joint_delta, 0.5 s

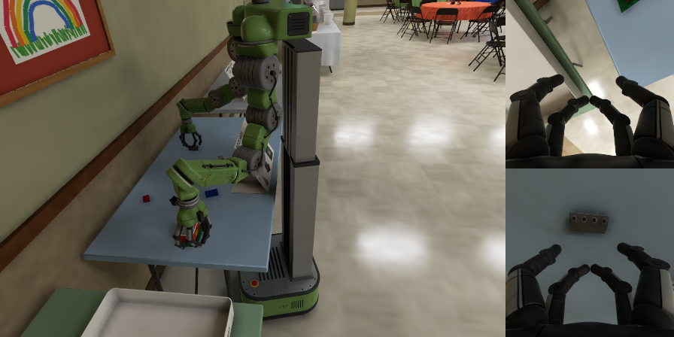R joints 42 8 41 28 153 93 -63, 425 -509 817, 0 1 -100, -99 13 0, 82, tips 18 -50 146, 18 49 147, -18 8 146, -18 -8 146. L joints 47 -10 37 90 110 160 107, 335 462 976, 0 0 -100, -72 -69 0, 76, tips 18 46 147, 18 -46 146, -18 -8 147, -18 8 147. Torso joints 834. Base. Camera 205 1171 1680, -8 -84 -54, -99 13 -6

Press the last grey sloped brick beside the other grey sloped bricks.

R524592413459516449551499t500500500i500500500m500500500r500500500 Lt500500500i500500501m500500500r500500500 B500500500
